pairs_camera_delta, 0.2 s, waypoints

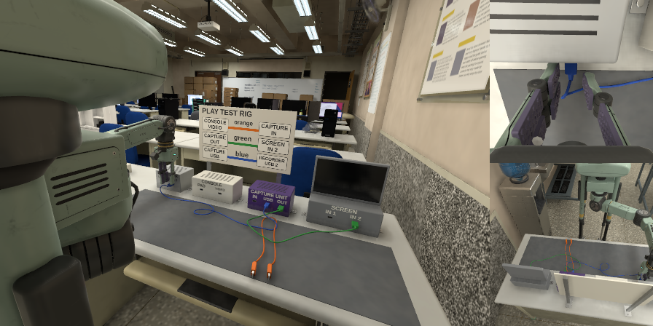R -339 73 991, -4 95 30, 93 14 -33, 28. Base. Camera 435, 5 -96 -28

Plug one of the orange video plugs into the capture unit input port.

position x=+6 y=-11 z=-14 rotation rx=+1.4 ry=+3.0 rz=+1.0 | base forward=+0 left=+0 turn_left=+0.0
